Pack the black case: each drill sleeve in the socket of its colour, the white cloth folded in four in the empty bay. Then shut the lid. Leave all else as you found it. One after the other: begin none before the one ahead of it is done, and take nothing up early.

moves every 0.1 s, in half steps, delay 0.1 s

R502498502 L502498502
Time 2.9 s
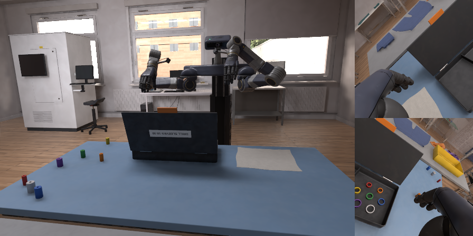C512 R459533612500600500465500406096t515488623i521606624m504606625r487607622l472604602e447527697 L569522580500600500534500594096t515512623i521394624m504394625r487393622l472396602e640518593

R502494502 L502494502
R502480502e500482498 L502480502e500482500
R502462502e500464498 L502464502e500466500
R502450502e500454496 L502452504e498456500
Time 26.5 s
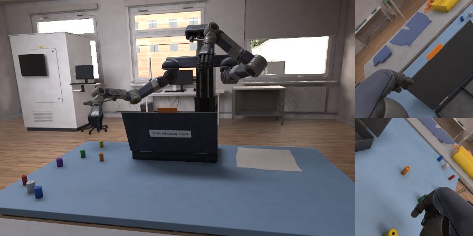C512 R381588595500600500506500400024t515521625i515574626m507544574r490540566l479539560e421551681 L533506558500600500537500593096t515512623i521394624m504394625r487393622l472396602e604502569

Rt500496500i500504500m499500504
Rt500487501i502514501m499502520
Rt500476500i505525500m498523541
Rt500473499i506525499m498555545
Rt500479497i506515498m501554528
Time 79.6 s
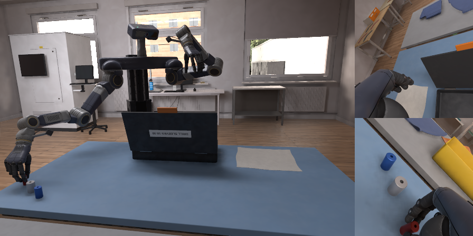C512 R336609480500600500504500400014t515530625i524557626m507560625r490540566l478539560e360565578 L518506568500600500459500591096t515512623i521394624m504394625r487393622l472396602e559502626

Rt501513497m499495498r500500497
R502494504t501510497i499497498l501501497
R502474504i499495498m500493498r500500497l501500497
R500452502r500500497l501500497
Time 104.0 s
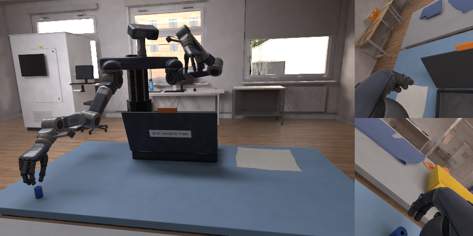C512 R365600454497597475488475404033t515523625i524571625m506571625r490541566l479539560e378567569 L518506568500600500459500591096t515512623i521394624m504394625r487393622l472396602e559502626

hold
R502498502
R502500502
R502516504
R504532506500502502500t500505500i500497500m500496500
R504540506i500496500m500495500
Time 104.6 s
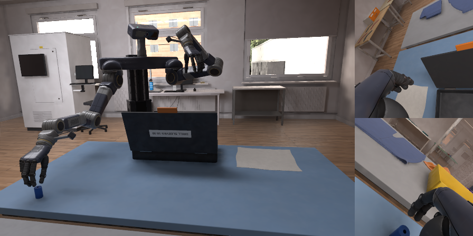C512 R365603454497597475488474404033t515523625i524571625m506571625r490541566l479539560e378567569 L518506568500600500459500591096t515512623i521394624m504394625r487393622l472396602e559502626

R502536504t500505500m500495500
R500522502t500505500i500496500m500495500
Rt499500500i500496501m500495500
Rm500500499
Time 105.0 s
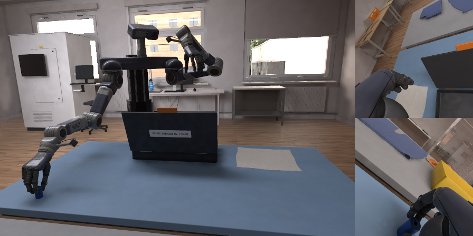C512 R365609454496597475488474404023t516528625i524566625m506566626r490541566l479539560e379569570 L518507568500600500459500591096t515512623i521394624m504394625r487393622l472396602e559502626

Ri500495500m500500499
Ri500493499
Rt500504499i500497499m500498500
Rt501510498i499497499m500496499r500500498l500500499
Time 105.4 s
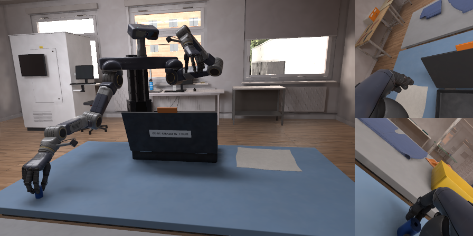C512 R365609454496597475488474404022t515527625i524561626m506565625r490541566l479539560e379569570 L518507568500600500459500591096t515512623i521394624m504394625r487393622l472396602e559502626

R498494504t502515496i499496498m500494498r500500497l501500497
R500474502t502513497i499495498m500495498
R500452502i499494498r500500497l501501497
R502434506t501512497m500494498r500500497l501501497
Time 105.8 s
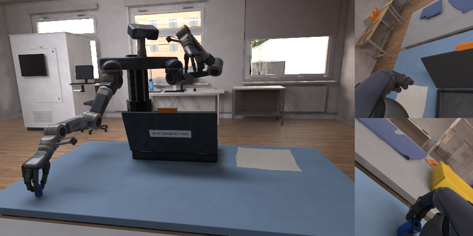C512 R365606454496597475488474404020t515529624i524562625m506565625r490540564l479539557e379569570 L518507568500600500459500591096t515512623i521394624m504394625r487393622l472396602e559502626

R505428514
R514440529t501514496i499493498r500500497l500500498
R525462551t501515495m500493497l500500498
R536482570t501516495i499492498r500500497l500500498
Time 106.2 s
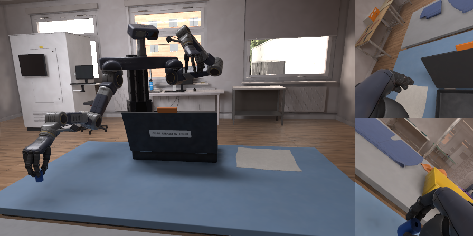C512 R367593459496597474487474404019t515529624i524562625m506564625r490540560l479540554e379569571 L518507568500600500459500591096t515512623i521394624m504394625r487393622l472396602e559502626

R543492586502498500500m499492497r500501497l500501498e512548559
R548498595e514548567
R552500597
R552502599r499501499l500501499
